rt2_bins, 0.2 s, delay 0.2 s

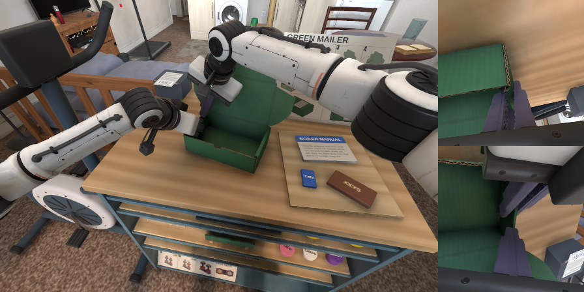R 658 98 82, 37 28 -89, 34 85 40, 0. L 632 117 42, 68 -24 -69, 36 93 3, 10. Base. Head 5 44. Camera 151 7 428, 72 6 -69, 9 -100 0

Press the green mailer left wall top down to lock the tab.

0 128 128 122 128 128 128 254 128 128 122 128 128 128 239 128 128 128 128 128
